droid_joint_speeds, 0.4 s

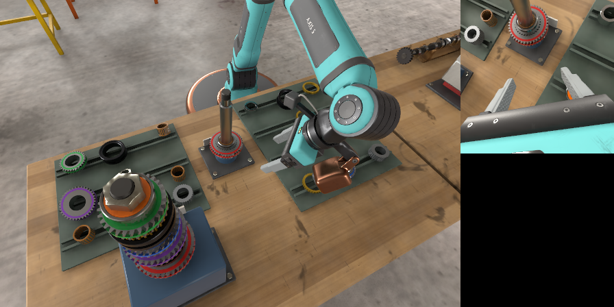R joints 9 17 83 -27 99 -54, 735 -205 83, -39 -40 -83, -72 69 0, 84. Camera 1014 -424 559, -54 21 -82, 34 94 1

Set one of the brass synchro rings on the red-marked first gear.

[-0.19, 0.14, -0.24, 0.17, -0.04, -0.02, 0.35]
